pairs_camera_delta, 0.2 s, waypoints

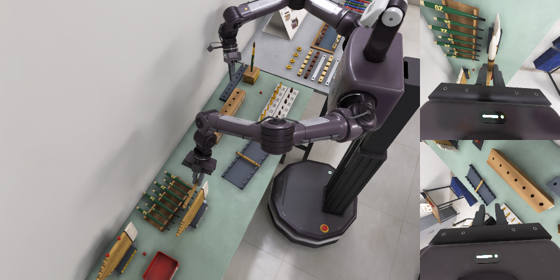R 104 -281 1580, 12 93 34, -14 -32 94, 22. L -49 164 1367, -15 82 55, 90 35 -27, 12. Base. Camera 2220, -3 -55 -84

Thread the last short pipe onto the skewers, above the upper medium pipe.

R: position x=+0 y=+0 z=+0 rotation rx=-0.1 ry=+0.0 rz=+0.0 | L: position x=-12 y=+19 z=+1 rotation rx=-0.1 ry=+0.4 rz=+2.1 grip=-12 | base forward=+0 left=+0 turn_left=+0.0
